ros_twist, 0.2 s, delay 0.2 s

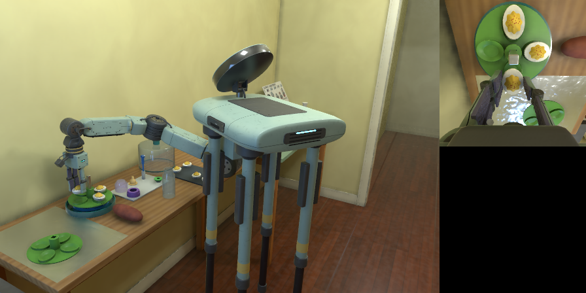R 382 597 111, 0 0 -100, -86 -52 0, 40. Base. Camera -1044 748 755, 83 -46 -33, -48 -88 3

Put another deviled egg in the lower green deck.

twist: {linear: {x: 0.000, y: 0.002, z: -0.059}, angular: {x: 0.00, y: 0.00, z: 0.00}}
gripper: {position: 0.039}
cmd_vel: {linear: {x: 0.000, y: 0.000}, angular: {z: 0.00}}
